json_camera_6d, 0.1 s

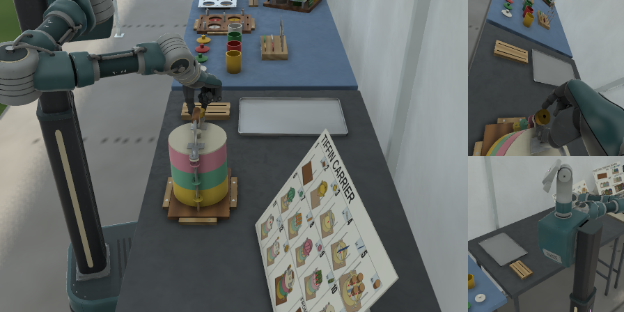R -86 -114 1320, 1 82 57, 52 -49 70, 19, tips 12 23 124, 19 70 126, 6 44 73, -9 40 65, -21 40 59. Base. Camera 867, -1 -82 -58
{"arm": {"position": [-0.086, -0.114, 1.320], "rotation": [-0.857, -0.288, 0.428, 0.515, -0.494, 0.700], "gripper": 0.019, "thumb": [0.012, 0.023, 0.124], "index": [0.019, 0.070, 0.126], "middle": [0.006, 0.044, 0.073], "ring": [-0.009, 0.040, 0.065], "little": [-0.021, 0.040, 0.059]}, "base": [0.000, 0.000, 0.000]}

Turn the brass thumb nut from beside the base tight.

{"arm": {"position": [-0.086, -0.113, 1.319], "rotation": [-0.857, -0.288, 0.428, 0.516, -0.494, 0.700], "gripper": 0.010, "thumb": [-0.004, 0.031, 0.124], "index": [0.033, 0.062, 0.126], "middle": [0.006, 0.044, 0.073], "ring": [-0.009, 0.041, 0.065], "little": [-0.021, 0.040, 0.059]}, "base": [0.000, 0.000, 0.000]}
